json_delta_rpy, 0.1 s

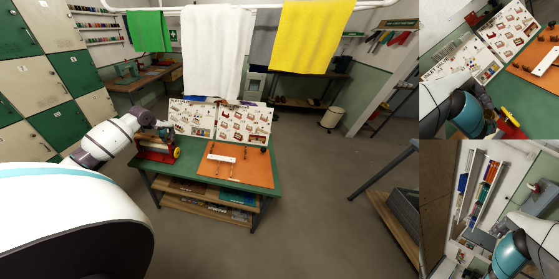R 396 -562 411, 91 39 15, 39 -92 3, 119, tips 21 -14 152, 30 130 154, 6 130 155. L 523 682 190, -1 2 -100, -99 -13 1, 18, tips 22 -39 152, 30 -78 154, 5 -78 154. Base. Head 37 39. Camera 134 53 749, 62 47 -63, 61 -79 0

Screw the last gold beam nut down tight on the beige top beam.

{"left": {"position": {"x": -0.4, "y": -0.1, "z": -0.1}, "rotation": {"roll": -0.2, "pitch": -0.1, "yaw": -9.0}, "grip": 0.03, "thumb": {"thumb_x": 0.4, "thumb_y": -1.5, "thumb_z": -0.1}}}
